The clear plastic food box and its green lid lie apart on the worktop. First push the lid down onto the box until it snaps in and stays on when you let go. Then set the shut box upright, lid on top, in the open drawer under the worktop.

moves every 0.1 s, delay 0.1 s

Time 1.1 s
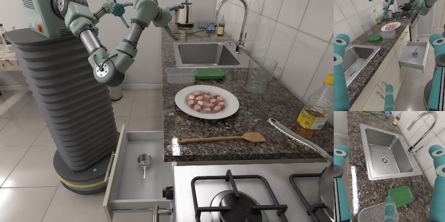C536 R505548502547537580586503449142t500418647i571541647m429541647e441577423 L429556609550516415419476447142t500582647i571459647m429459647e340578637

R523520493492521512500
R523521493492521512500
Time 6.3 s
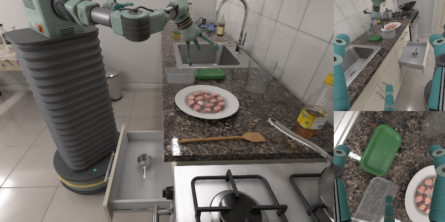C536 R542581490553585501501500400142t500418647i571541647m429541647e469537432 L429556609550516415418476447142t500582647i571459647m429459647e340579637

R499498500
hold
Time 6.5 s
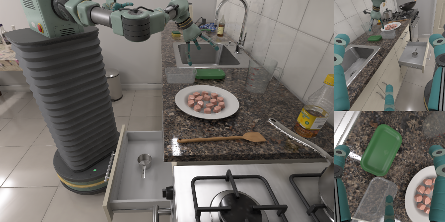C536 R542581490552585501501500400142t500418647i571541647m429541647e469537432 L429556608550516415418476447142t500582647i571459647m429459647e340579637

hold
hold
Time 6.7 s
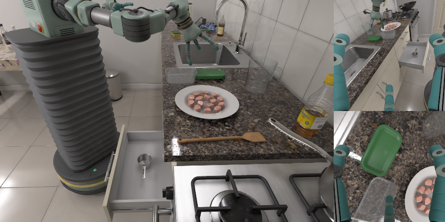C536 R542581490552585501502500400142t500418647i571541647m429541647e469537432 L429556608550516415418476447142t500582647i571459647m429459647e340579637

hold
R503502499500500504500
R509506499500500509500
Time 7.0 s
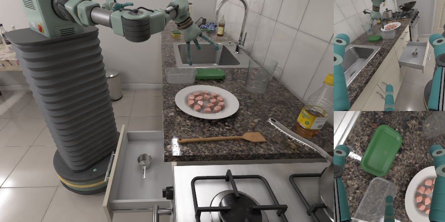C536 R542581490552585501502500400142t500418647i571541647m429541647e469538432 L429556608550516415418476447142t500582647i571459647m429459647e340579637

R517510500500500514500
R522513501500500519500
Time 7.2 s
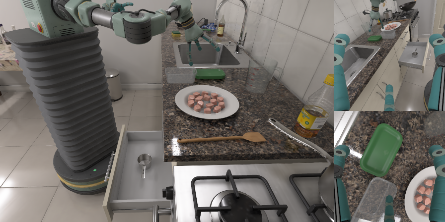C536 R544582489548588501501500400142t500418647i571541647m429541647e470539434 L429556608550516415418476447142t500582647i571459647m429459647e340579637

R525515502499500521500
R525515503499500522500e528505559
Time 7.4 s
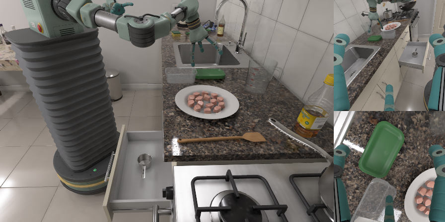C536 R547585489538592501501501400142t500418647i571541647m429541647e473544439 L429556608550516415419476447142t500582647i571459647m429459647e340579637

R523513504499500522500e526494562
R521511503499500520500e525486565
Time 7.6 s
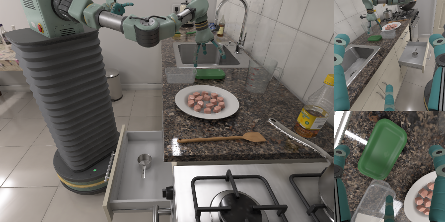C536 R551588490526596501501501400142t500418647i571541647m429541647e477546448 L429556608550516415419476447142t500582647i571459647m429459647e340579637

R517512502499500517500e523482565
R514515501499500514500
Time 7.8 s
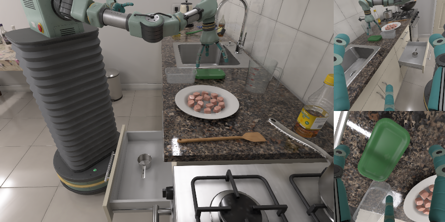C536 R555591490515599501501501400142t500418647i571541647m429541647e482544457 L429556609550516415419476447142t500582647i571459647m429459647e340579637

R510518500499500511500
R503526499
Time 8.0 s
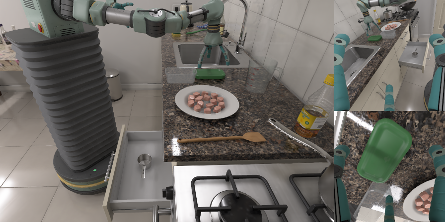C536 R557593491507600500501500400142t500418647i571541647m429541647e485541467 L429556609550516415419476447142t500582647i571459647m429459647e340579637

R496534498e503506520
R492536498
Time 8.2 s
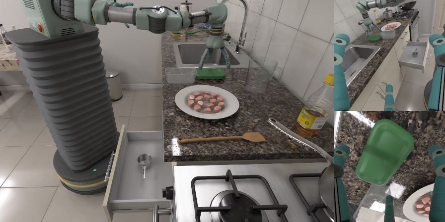C536 R558597491503600500501500400142t500418647i571541647m429541647e487539476 L429556609550516415419476447142t500582647i571459647m429459647e340579637

R491532498500500500500
R492524499
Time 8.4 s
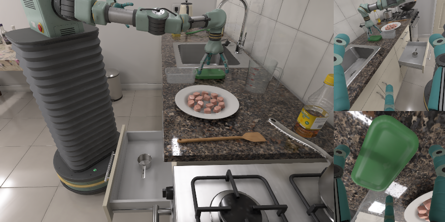C536 R557604490503600500501500400142t500418647i571541647m429541647e486541475 L429556609550516415419476447142t500582647i571459647m429459647e340579637

R493517499
R495509500
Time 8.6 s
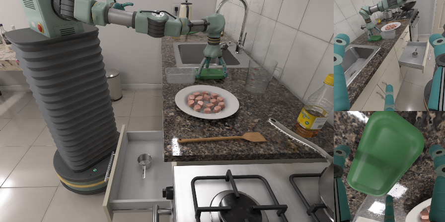C536 R556608490502600500502500400142t500418647i571541647m429541647e486544474 L429556608550516415418476447142t500582647i571459647m429459647e340579637

R496504500
hold
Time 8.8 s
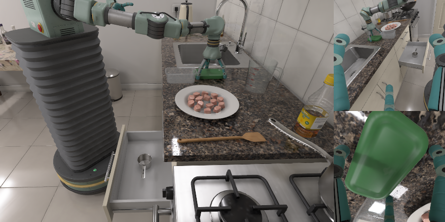C536 R556610490502600500502500400142t500418647i571541647m429541647e486545474 L429556608550516415419476447142t500582647i571459647m429459647e340579637

hold
hold
hold
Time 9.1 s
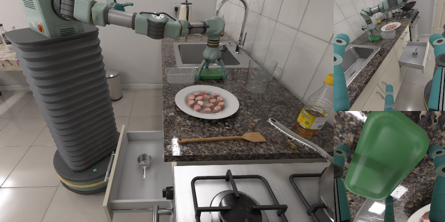C536 R556610490502600500501500400142t500418647i571541647m429541647e485545474 L429556608550516415418476447142t500582647i571459647m429459647e340579637

hold
hold
R496498501
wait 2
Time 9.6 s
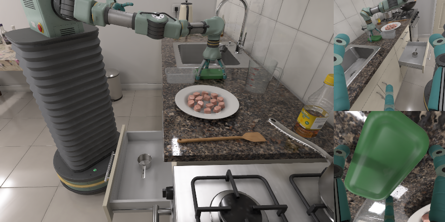C536 R556610490502600500502500400142t500418647i571541647m429541647e485545474 L429556609550516415418476447142t500582647i571459647m429459647e340579637

hold
hold
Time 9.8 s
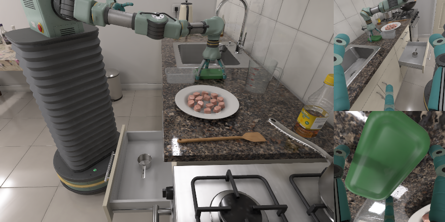C536 R556610490502600500501500400142t500418647i571541647m429541647e485546473 L429556608550516415418476447142t500582647i571459647m429459647e340579637

Rt500505500i496498500m504498500
hold
Ri496498500m504498500
Rt500503500i497498500m503498500
Rt500503500i496498500m504498500
Rt500503500
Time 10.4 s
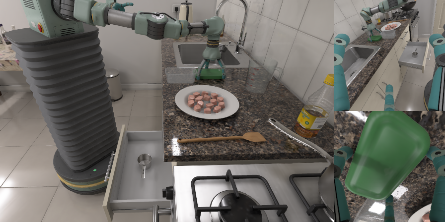C536 R556610491502600500501500400136t500424647i566538647m434538647e485546473 L429556608550516415418476447142t500582647i571459647m429459647e340579637

Rt500503500i497498500m503498500
Rt500503500i497498500m503498500
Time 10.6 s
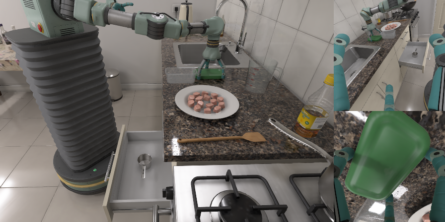C536 R556610490502600500501500400129t500427647i563536647m438536647e485546473 L429556608550516415418476447142t500582647i571459647m429459647e340579637

Rt500503500i497498500m503498500
Rt500498500i501500500m503498500
Rt500503501i496497501m504498501
Rt500508502i489494502m510494502
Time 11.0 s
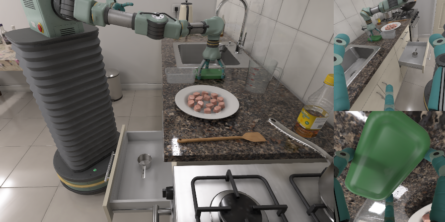C536 R556610490502600500501500400127t500427647i562536647m439535647e485546473 L429556608550516415418476447142t500582647i571459647m429459647e340579637

Rt500514502i483491502m514492502
Ri485491502m514491502
R500496500
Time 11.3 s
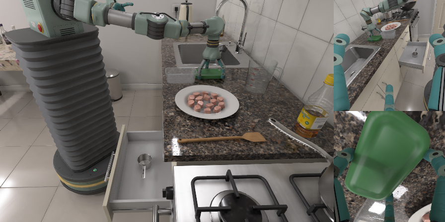C536 R556610491502600500502500400124t500428647i560535647m440535647e485546473 L429556608550516415418476447142t500582647i571459647m429459647e340579637

R504491501i487490502
R508486502
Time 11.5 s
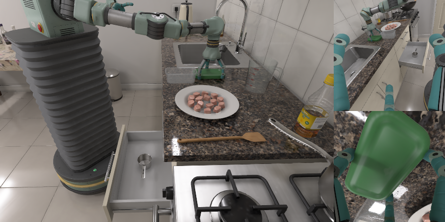C536 R556610490502600500501500400124t500429647i560535647m440535647e485546474 L429556608550516415418476447142t500582647i571459647m429459647e340579637

R508472503
R505455503
